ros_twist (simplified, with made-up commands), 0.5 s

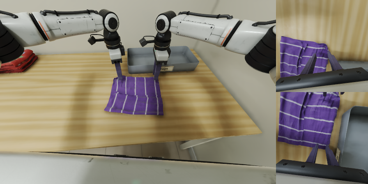R 561 -77 57, -1 0 -100, 100 7 -1, 32. L 555 134 61, -1 0 -100, 95 30 -1, 50. Base. Head 3 53. Camera 144 4 436, 60 3 -80, 5 -100 0

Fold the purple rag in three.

right_twist: {linear: {x: 0.036, y: 0.006, z: -0.022}, angular: {x: 0.00, y: -0.01, z: -0.02}}
right_gripper: {position: 0.032}
left_twist: {linear: {x: 0.046, y: 0.021, z: -0.015}, angular: {x: 0.00, y: 0.00, z: -0.46}}
left_gripper: {position: 0.038}
cmd_vel: {linear: {x: 0.000, y: 0.000}, angular: {z: 0.000}}
head: {pan: 0.00, tilt: 0.00}
